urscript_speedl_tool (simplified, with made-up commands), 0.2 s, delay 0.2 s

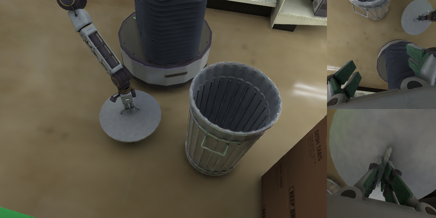R -170 1121 750, 9 99 -12, -27 14 95, 9. L 238 524 926, 0 100 0, -97 0 -22, 112. Camera 1272, 1 83 56, 100 -1 0

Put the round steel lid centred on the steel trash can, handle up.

right: speedl(in_tool([-0.040, -0.051, -0.237, 0.00, 0.00, 0.00]), a=5)
right: rq_move(254)
left: speedl(in_tool([0.000, 0.000, 0.000, 0.00, 0.00, 0.00]), a=5)
left: rq_move(0)
